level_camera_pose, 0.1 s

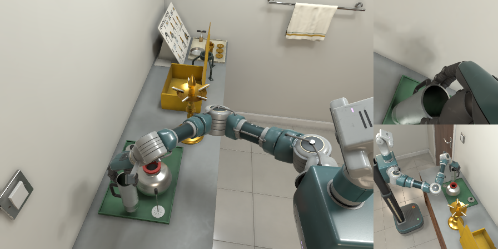R -188 776 502, 1 100 -1, -95 1 31, 52, tips 15 13 124, 24 79 125, 5 80 125, -10 40 58, -21 40 52. Base. Camera 992, 2 71 71, 100 -3 0
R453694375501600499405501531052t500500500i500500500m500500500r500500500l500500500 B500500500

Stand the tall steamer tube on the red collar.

R454682377501600500403501525037t503536491i498481497m501481495r500500499l500501499
